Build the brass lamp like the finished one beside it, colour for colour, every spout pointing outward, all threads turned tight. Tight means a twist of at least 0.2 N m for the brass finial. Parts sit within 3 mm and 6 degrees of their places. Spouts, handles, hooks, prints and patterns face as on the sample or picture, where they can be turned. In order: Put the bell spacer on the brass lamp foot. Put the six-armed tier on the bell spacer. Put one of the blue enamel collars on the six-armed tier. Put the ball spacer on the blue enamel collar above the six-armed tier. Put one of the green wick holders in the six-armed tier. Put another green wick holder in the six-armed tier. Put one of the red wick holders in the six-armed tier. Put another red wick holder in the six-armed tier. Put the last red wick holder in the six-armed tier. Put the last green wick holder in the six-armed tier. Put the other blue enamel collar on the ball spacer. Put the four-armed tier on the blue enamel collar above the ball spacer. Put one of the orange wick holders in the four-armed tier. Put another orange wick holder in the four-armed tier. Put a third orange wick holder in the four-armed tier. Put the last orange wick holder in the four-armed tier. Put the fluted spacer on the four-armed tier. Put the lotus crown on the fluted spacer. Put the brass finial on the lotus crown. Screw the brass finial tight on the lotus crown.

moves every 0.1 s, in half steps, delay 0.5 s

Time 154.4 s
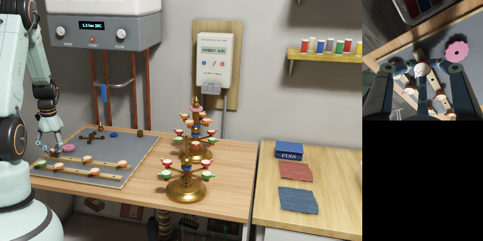C522 R371656552500600500594500533030t500478646i520511646m480512646e377523506

R597478419498504499500
R597480419499504497500
R594480420499506497500
R597480419498506499500
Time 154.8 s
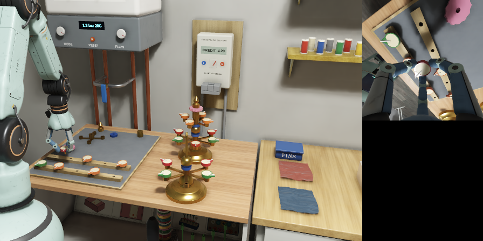C522 R388649538499600500595501531030t500478646i520511646m480512646e383514493

R598484421498506499500t500512495m515490492
R601488420499506497500
R601492420499506497500
R600494422498506499500
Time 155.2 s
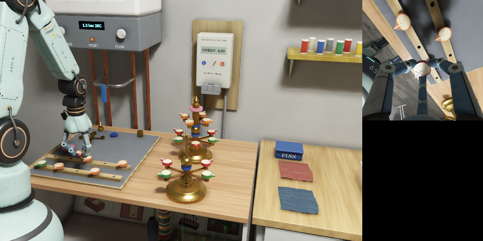C522 R409644520499600500596501528030t500478646i520511646m480512646e388509480

R602496422496506499500
R604498423497506497500
R605500426499504497500
R607500426498504499500
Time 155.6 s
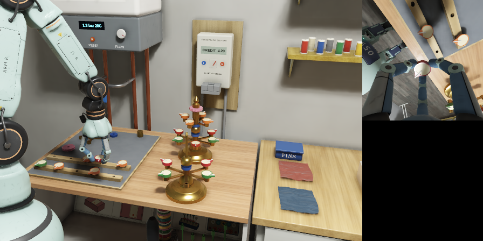C522 R430641504499600501597501523030t500477646i520511646m480511646e390507473

R611498438498504499500
R617494453499504497500
R621490473499504497500
R616488493499504497500
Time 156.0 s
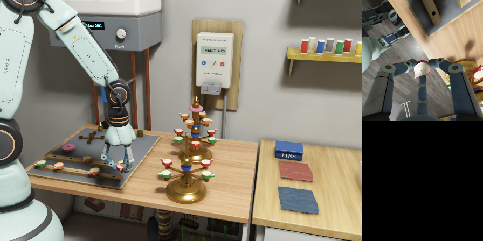C522 R451640487499600501598501519030t500477646i520511646m480511646e399509472

R600488510
R584488520498502499500
R564490522
R544492519
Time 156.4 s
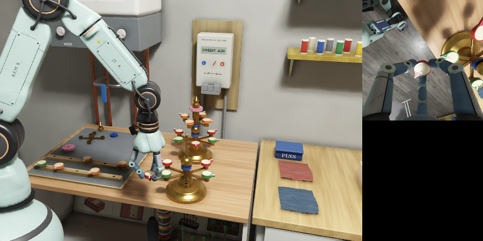C522 R475639475499600502599501516030t500477646i520511646m480511646e414513470

R523494512
hold
R502500501501502498500
hold
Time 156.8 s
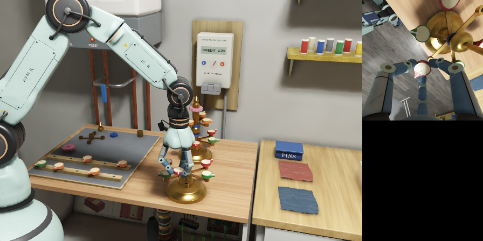C522 R496636478498600501599502514030t500477646i520511646m480511646e427520470

hold
hold
hold
hold
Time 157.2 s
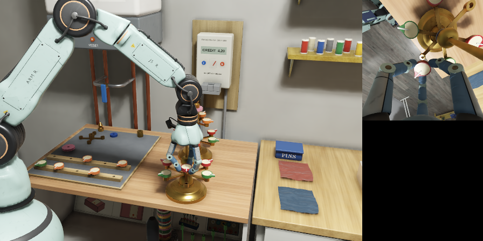C522 R500635480499600501599501514030t500477646i520511646m480511646e430523471

R498518499
R498536499
R499542502
R500534500
R498524499
R498516499
R500512500
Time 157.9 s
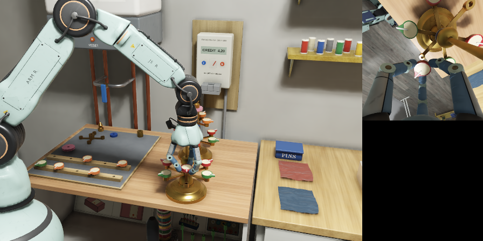C522 R500636480499600501599500513030t500477646i520511646m480511646e431523471

R502510501
R500506500
hold
hold
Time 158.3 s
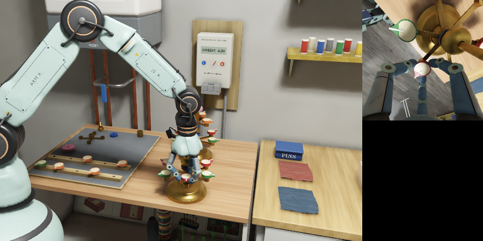C522 R500644480499600501599501513030t500477646i520511646m480511646e434526472

hold
R500500500499500502500t500506498i492496497m508495497
Rt500501500i499500500m501500500
Rt500498500i502501500m498501500
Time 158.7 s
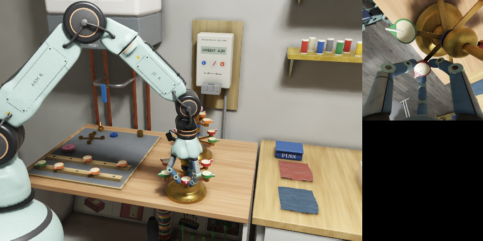C522 R500646480499600501599501513030t500477646i520511646m480511646e435527473

Rt500496500i504502500m497502500
Rt500496500m497502500
Rt500497500
Rt500498500i502501500m498501500
Rt500498500i502501500
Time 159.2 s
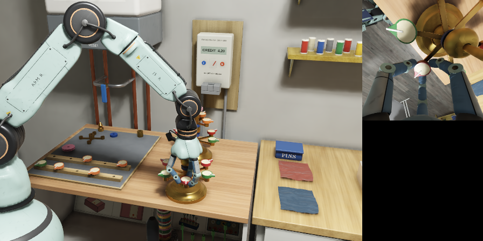C522 R500646480499600500599501513031t500477646i520512646m479512647e435527473

Rm499501500
hold
hold
R501472498t500499500i501501500
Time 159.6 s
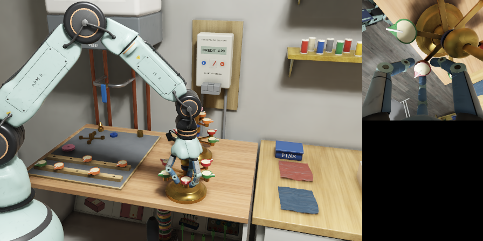C522 R500646480499600500599501513040t500472646i524514646m475514647e435527473

R494446494m499500500
R466440476
R432450463
R403476487
R384502525500498500500
R380516550
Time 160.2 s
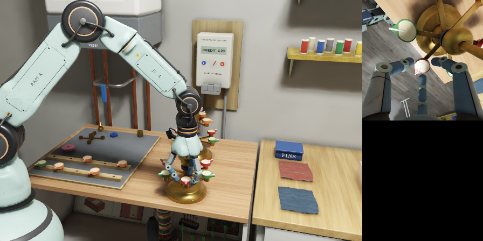C522 R500642480499600500599501514043t500470646i526515646m475515647e434526472

R382518557
R385520561499498502500
R382522562
R384522562499498502500
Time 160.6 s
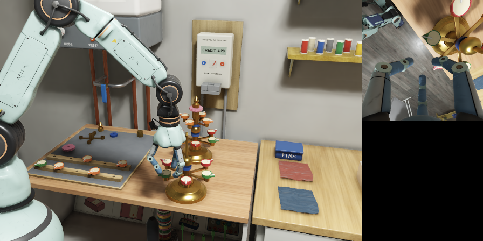C522 R484635476499600501599501514045t500470646i526515646m474515647e421517470

R386522563502496501500
R384522562
R384522562501498503500
R386522563501498503500
